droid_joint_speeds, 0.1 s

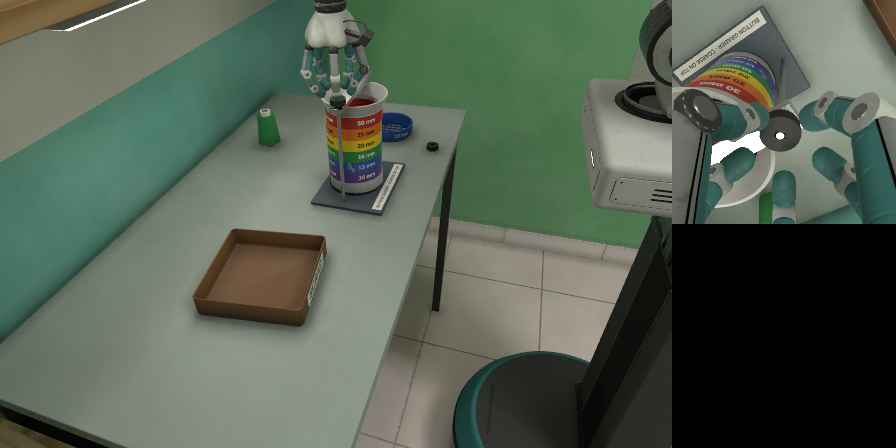R joints 1 28 91 0 61 -3, 635 -8 295, 0 0 -100, 100 4 0, 44, tips 0 -30 146, 28 -9 147, 17 24 146, -18 24 146, -28 -10 146. Torso joints 866. Camera 317 869 671, 29 -74 -61, -95 -32 -6

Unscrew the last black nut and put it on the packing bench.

[0.00, 0.00, 0.00, 0.00, 0.00, 0.00, 0.72, 0.000, 0.000, 0.000, 0.000, 0.000, 0.000, 0.000, 0.000, 0.000, 0.000, 0.000, 0.000, 0.000, 0.000, 0.000, 0.000]
